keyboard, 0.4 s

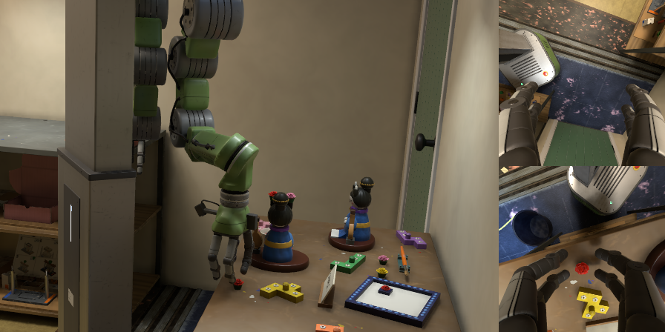R -10 547 1308, 0 100 1, 42 0 91, 40, tips 18 -28 147, 18 28 147, -18 28 147, -18 -28 147. L -347 524 2103, 0 100 0, -10 0 100, 126, tips 18 74 147, 18 -74 147, -18 -74 147, -18 74 147. Base. Camera 1385, 1 23 97, 100 -6 0

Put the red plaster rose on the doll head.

R> f11 x1
